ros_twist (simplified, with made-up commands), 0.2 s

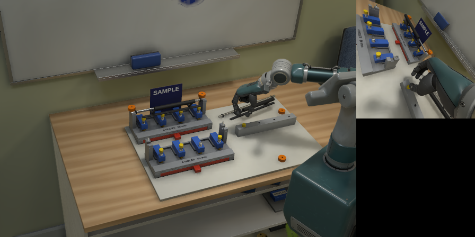R 559 -280 121, -2 6 -100, 95 32 0, 19, tips 15 30 125, 24 65 126, 6 64 126, -9 40 65, -22 39 59. Camera -320 953 1197, 56 -57 -60, -69 -72 4

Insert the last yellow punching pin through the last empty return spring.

twist: {linear: {x: -0.003, y: -0.063, z: -0.118}, angular: {x: -0.23, y: -0.06, z: 0.10}}
gripper: {position: 0.017}
thumb: {thumb_x: 0.000, thumb_y: -0.008, thumb_z: 0.003}
index: {index_x: 0.000, index_y: 0.000, index_z: 0.000}
middle: {middle_x: 0.000, middle_y: 0.000, middle_z: 0.000}
ring: {ring_x: 0.000, ring_y: 0.000, ring_z: 0.000}
little: {little_x: 0.000, little_y: 0.000, little_z: 0.000}
